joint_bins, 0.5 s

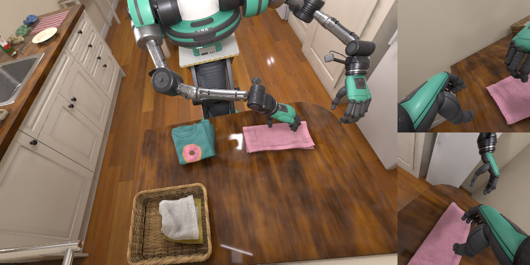R joints 63 -6 -76 66 69 -57 -23, 415 236 877, 0 -1 -100, 5 100 -1, 60, tips 15 9 124, 21 84 126, 4 84 125, -13 85 122, -28 87 109. L joints -25 51 29 107 77 -49 -9, 428 436 901, 15 -25 -96, -99 3 -17, 57, tips 15 -11 124, 21 -82 125, 4 -83 126, -13 -83 121, -28 -85 109. Torso joints 303. Base. Camera 853 16 1556, -56 -13 -82, 7 98 -20

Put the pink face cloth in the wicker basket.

117 126 147 136 105 114 127 159 128 128 128 128 128 128 128 128 128 128 128 128 128 128 128 123 130 150 142 132 115 136 152 128 128 128 128 128 128 128 128 128 128 128 128 128 128 128 103 128 128 128
